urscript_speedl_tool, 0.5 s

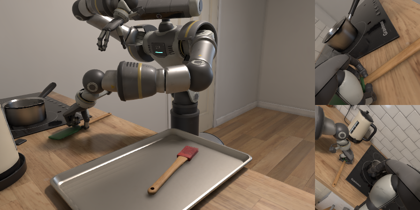R -171 53 963, 0 100 0, -72 0 -69, 81, tips 13 -10 103, 18 89 104, 3 90 105, -11 90 102, -24 88 86. L -273 312 754, 0 100 0, 91 0 -41, 3, tips 15 -28 89, 16 -51 89, 6 -37 54, -8 -34 49, -18 -33 44. Camera 307, -1 29 96, 100 3 0

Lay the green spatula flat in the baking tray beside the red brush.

speedl(in_tool([0.000, 0.000, 0.000, 0.00, 0.00, 0.00]), a=5) # right
rq_move(0) # right
set_thumb([0.000, 0.000, 0.000]) # right
set_index([0.000, 0.000, 0.000]) # right
set_middle([0.000, 0.000, 0.000]) # right
set_ring([0.000, 0.000, 0.000]) # right
set_little([0.000, 0.000, 0.000]) # right
speedl(in_tool([0.001, 0.000, -0.025, 0.00, 0.00, 0.00]), a=5) # left
rq_move(255) # left
set_thumb([0.000, 0.005, 0.002]) # left
set_index([-0.001, -0.003, 0.002]) # left
set_middle([0.000, -0.003, -0.004]) # left
set_ring([0.000, -0.002, -0.002]) # left
set_little([-0.001, -0.004, -0.004]) # left
